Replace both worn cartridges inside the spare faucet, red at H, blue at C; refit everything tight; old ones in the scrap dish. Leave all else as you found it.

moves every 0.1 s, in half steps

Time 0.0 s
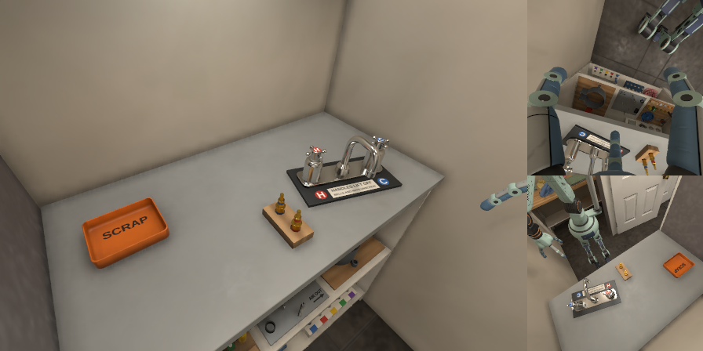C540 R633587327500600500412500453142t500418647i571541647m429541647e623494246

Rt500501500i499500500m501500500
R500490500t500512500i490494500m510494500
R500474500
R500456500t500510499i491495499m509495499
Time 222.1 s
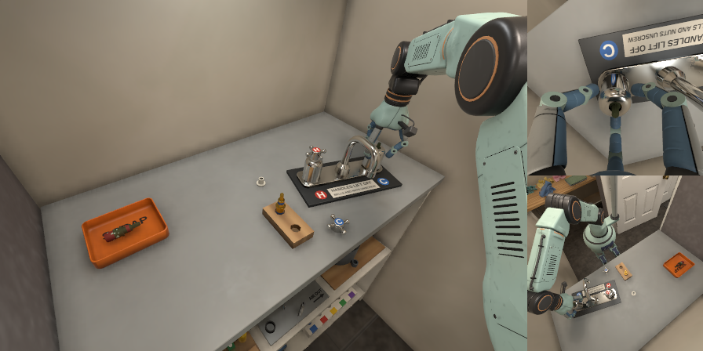C540 R589605407500600500410500545054t500465646i530517647m470518647e575520324

R500500500500612500500
R500500500500610500500
R500500500500610500500
R500500500500610500500
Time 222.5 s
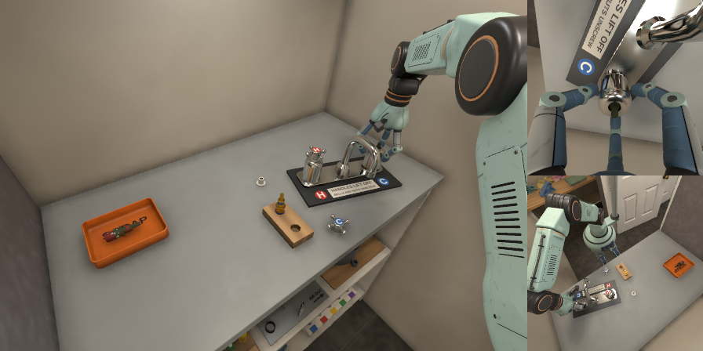C540 R590605407500600500463500593054t500464646i530517647m470518647e575520324

R500500500500610500500
R500500500500610500500
R500500500500610500500
R500500500500610500500
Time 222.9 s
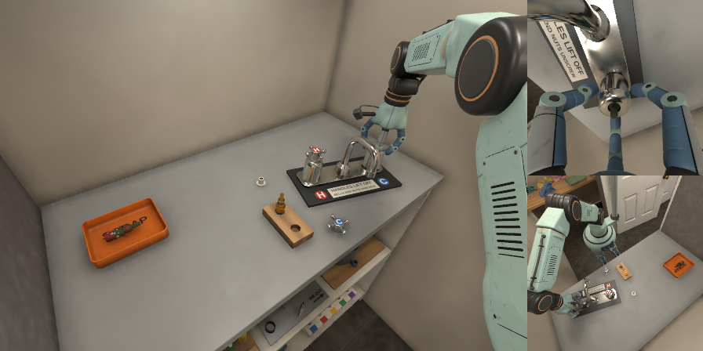C540 R589605407500600500553500585054t500464646i530517647m470518647e575520324

R500500500500612500500
R500500500500612500500
R500500498500610500500
R500500498502612500500
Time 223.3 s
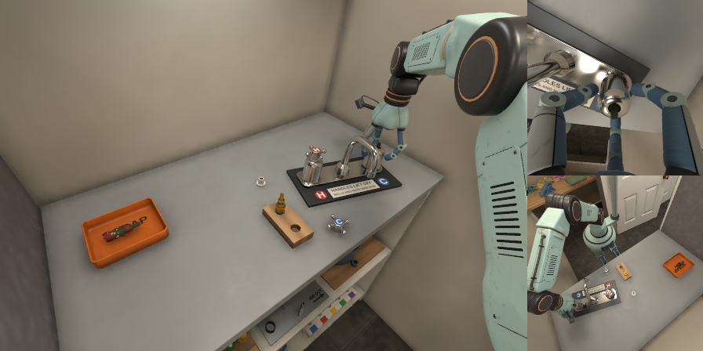C540 R589605407500600500598500518054t500464646i530517647m470518647e575520324

R500500500502606500500t500505500i496498500m504497500
R500500500500580500500
R500500500500552500500t500505500i496498500m504497500
R500500500500526500500t500505500i496498500m504497500
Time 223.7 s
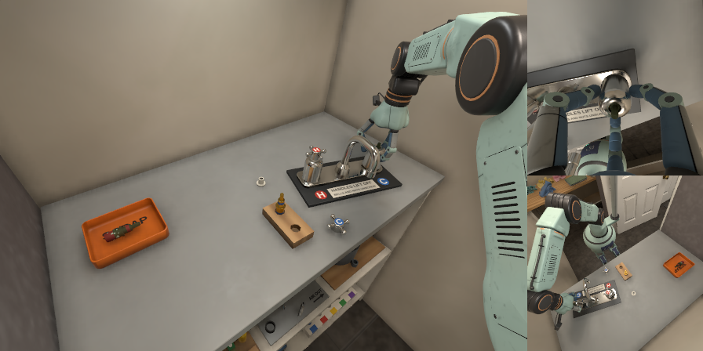C540 R589605407500600500591500458047t500468647i527516647m473516647e575520324

Rt500499500i496497500m500499500
Rt500504499i495497498m505496498
Rt500510496i488493495m513492494
R500500500500496500500t500517494i481490491m521488491
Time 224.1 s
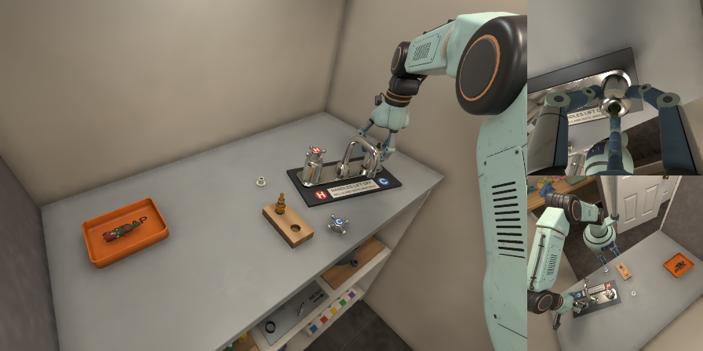C540 R590605407500600500589500455044t500470646i525514646m474515646e575520324

R500500500500478500500t500517494i480489491m521487490
R500498500500454500500
R500498500500426500500
R500498500500406500500
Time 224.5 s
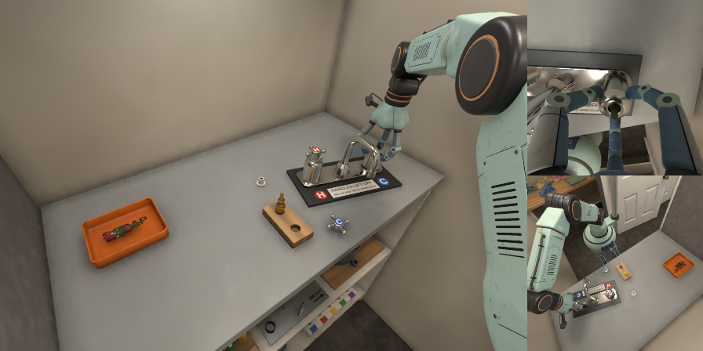C540 R590605407500600500600500495043t500470646i524514646m474515646e575520324

R500498500500396500500
R500498500500394500500
R500498500500394500500
R500498500500394500500
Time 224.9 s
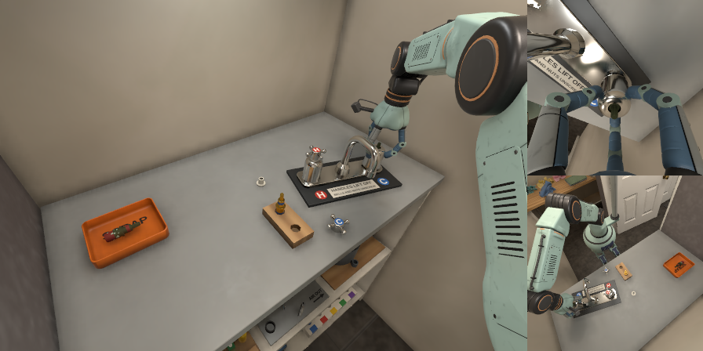C540 R589605407500600500573500568043t500470646i524514646m474515646e575520324

R500498500500396500500
R502498500500396500500
R502498500500394500500
R502498500502394500500
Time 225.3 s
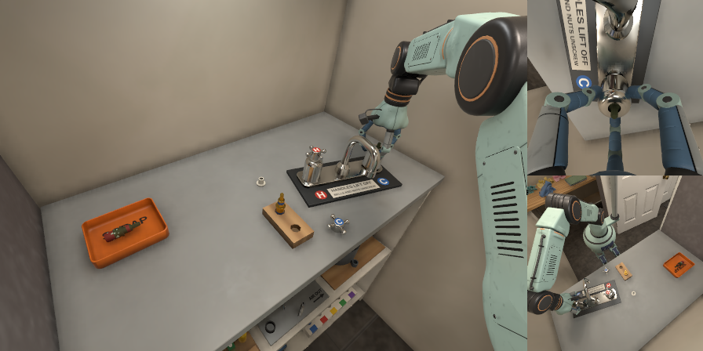C540 R589605407500600500503500600042t500470646i525514646m474515646e575520324

R502498500502394500500
R502498500500394500500
R502500500500394500500
R502500500500394500500
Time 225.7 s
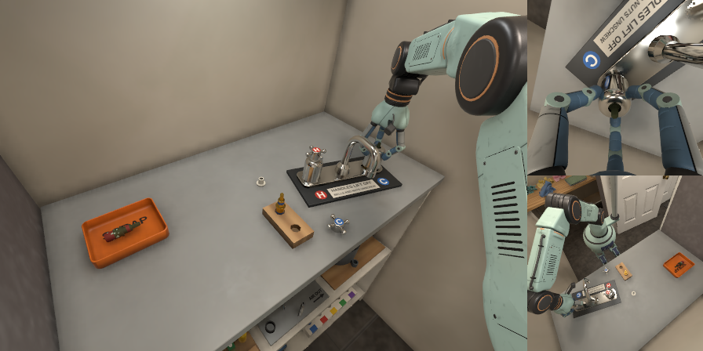C540 R589605407499600500431500573043t500470646i525514646m475515646e575520324

R502498502502394500500
R502498502502394500500
R502498502502396498500
R502500502500396498500
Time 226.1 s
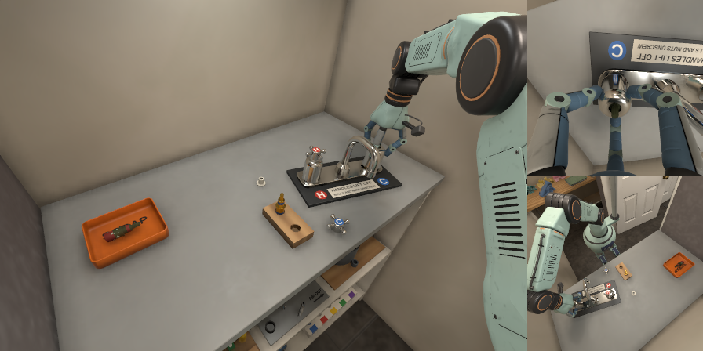C540 R589605407500600500401500512043t500470646i525514646m475516646e575520324

R502498502500394500500
R502498502500394500500
R500500502502394500500
R500498502502398500500
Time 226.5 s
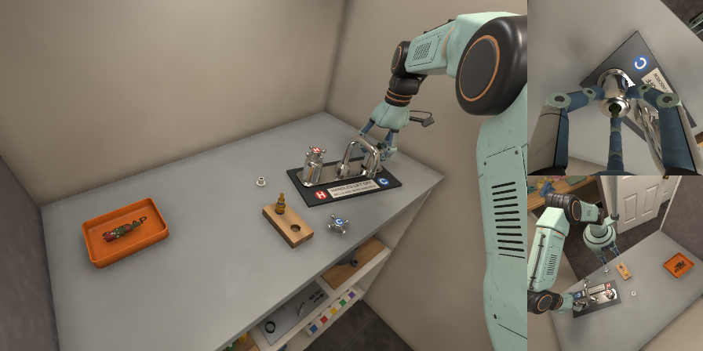C540 R590605407500600500428500430042t500471646i525514646m475516646e575520324

R500498502500416500500
R500500502500438500500t500512496i485491494m515489494
Rt500504498i495497498m505496498
R500500502500504500500t500499500i501500500m499500500
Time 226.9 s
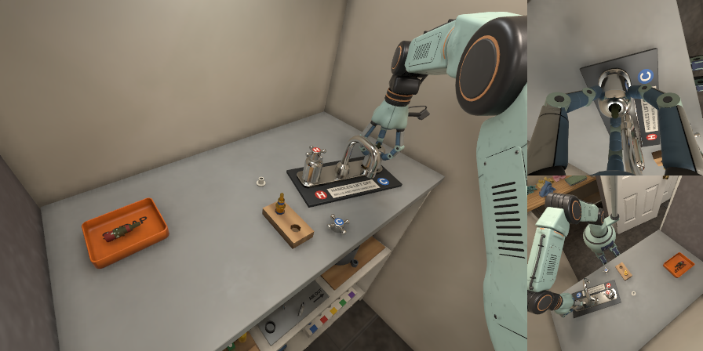C540 R590605407500600500457500410044t500470646i526515646m474516647e575520324

R500500502500548500500t500497500i503501500m498502500
R500500502500590500500t500495500i503502500m496502500
R500500500500608500500t500496500
R500500500500610500500t500498500
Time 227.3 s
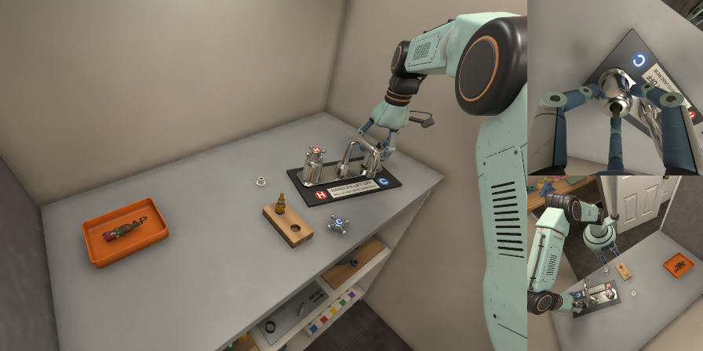C540 R590604407500600500411500454053t500465646i529517647m470519647e575520324

R500500500500610500500i501501500m499500500
R500500500500612500500
R500500500500610500500t500499500i501501500
R500500500500610500500m499499500
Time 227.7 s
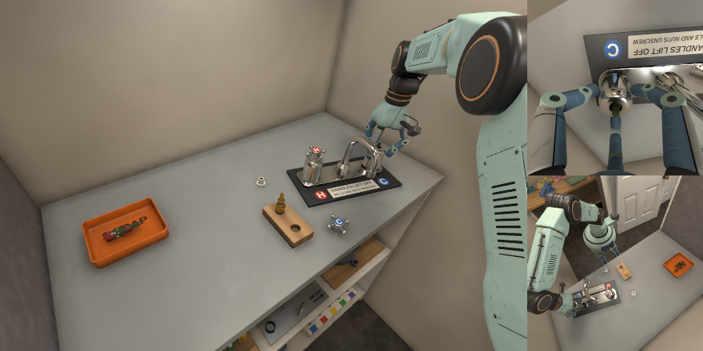C540 R590604407500600500406500535054t500465646i530517647m470518647e575520324

R500500500500612500500
R500500500500610500500i501500500
R500500500500610502500
R500500500500612502500
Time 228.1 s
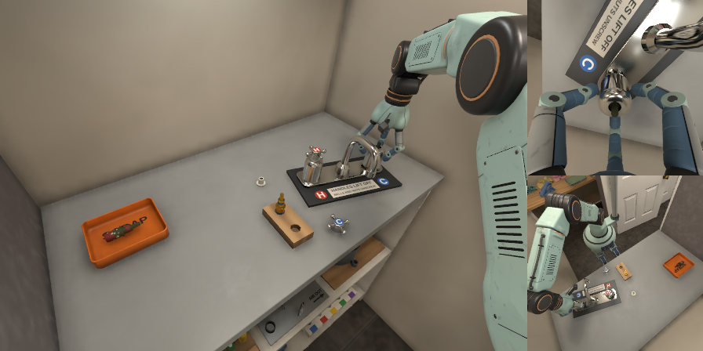C540 R590604407500600500463500593055t500464646i531518647m469517647e575520324

R500500500500612500500
R500500500500612500500
R500500500500610500500
R500500500500610500500
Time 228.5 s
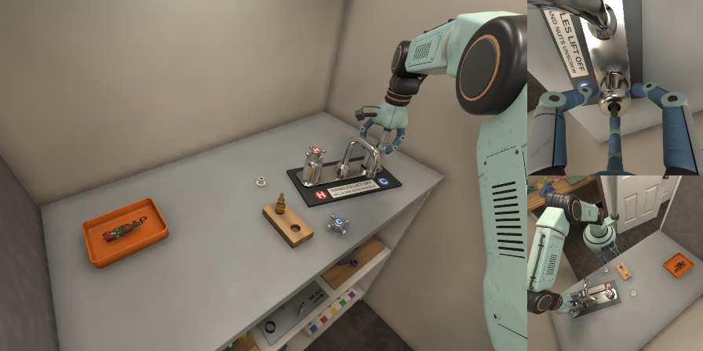C540 R590604407500600500534500594055t500464646i531518647m469517647e575520324

R500500500500612500500
R500500500500610500500
R500500500500610500500
R500500500500612500500
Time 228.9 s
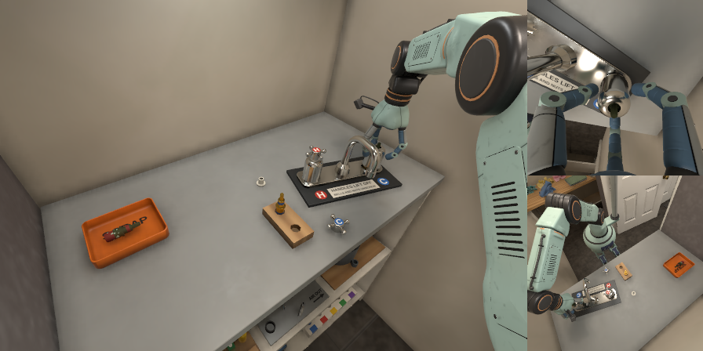C540 R590604407500600500596500528055t500464646i531518647m469517647e575520324

R500500500500610500500
R500500500500606500500t500504500i495498500m505498500
R500500500500580500500
R500500500500552500500t500504500i496498500m505498500
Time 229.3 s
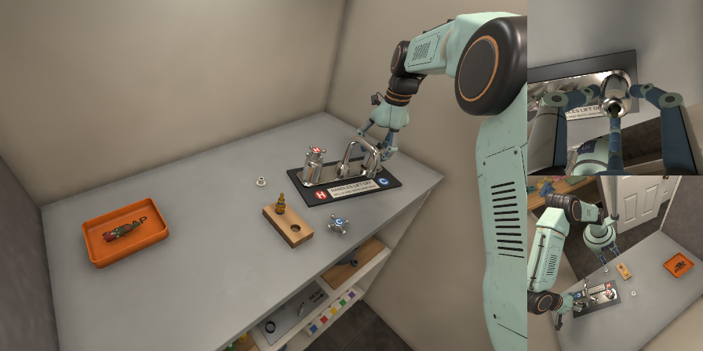C540 R590604407500600500592500461048t500468646i527516647m472517647e575520324

R500500500500526500500t500504500i496497500m500499500
Rt500504500i496497500
Rt500501500i499499500m502498499
Rt500506498i492495497m511494496
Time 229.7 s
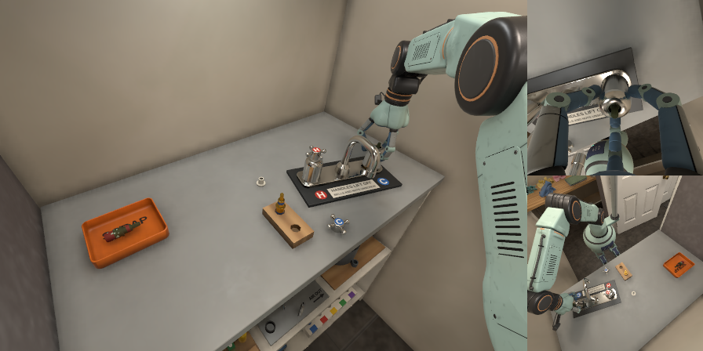C540 R590604407500600500589500455046t500469647i526515647m472516647e575520324

R500500500500496500500t500512496i484491493m519489493
R500500500500478500500t500516494i479488490m522487490
R500498500500454500500
R500498500500426500500
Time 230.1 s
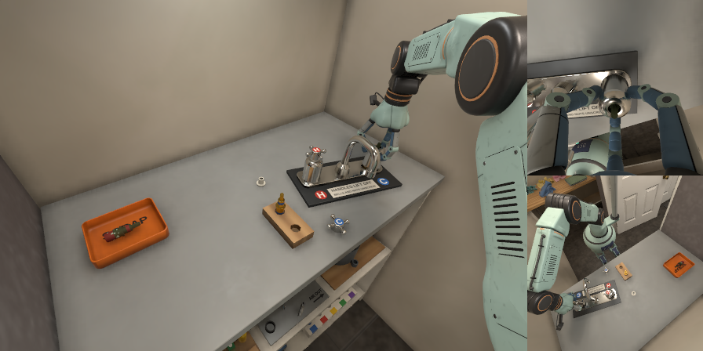C540 R590605407500600500597500478043t500470646i524514646m474515646e575520324

R500498500500406500500
R500498500500396500500
R500496500500394500500
R500496498500394500500
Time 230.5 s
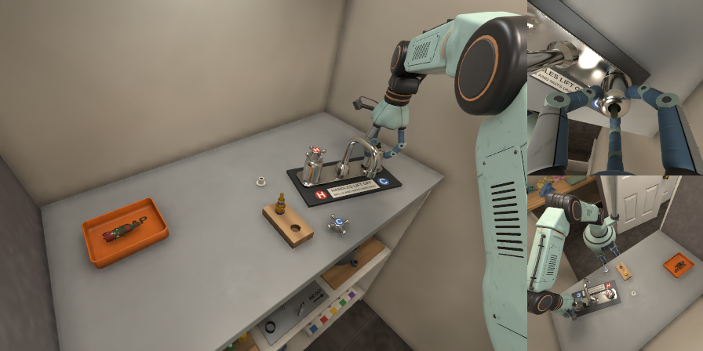C540 R589604407500600500585500552043t500470646i524514646m474515646e575520324

R500496498500396500500
R500496500500394500500
R502496500500394500500
R502496500500394500500
